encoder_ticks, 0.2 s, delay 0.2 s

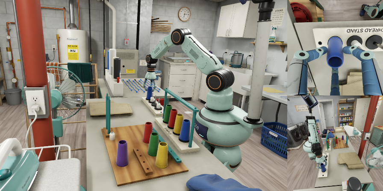R joints 66 43 81 9 53 -131, 221 -538 114, -1 0 -100, 50 86 0, 42, tips 0 -30 146, 26 15 146, -24 14 147. Torso joints 270. Base. Camera 683 919 525, -26 -92 -29, -97 25 5
2799,2536,2973,2151,2652,556,42,0,-30,146,26,15,146,-24,14,147,270,0,0,2048

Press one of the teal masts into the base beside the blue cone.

2795,2482,2970,2145,2707,571,47,0,-30,146,26,15,146,-26,15,147,270,0,0,2048
